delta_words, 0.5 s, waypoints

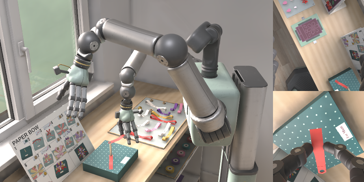R -71 1016 1532, -10 99 -9, 53 -3 -85, 14, tips 0 -18 145, 23 92 137, 0 15 147, -23 92 137. L -250 617 1121, -37 90 -23, -52 0 85, 126, tips 0 76 145, 23 -74 147, 0 -74 147, -23 -74 147. Base. Camera 1167, 0 45 89, 100 1 0

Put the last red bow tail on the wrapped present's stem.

R right 1 down 15 tipnear 1 tipleft 1 close 14t500502500i500500500m500495498r500500500 L right 0 B499500500
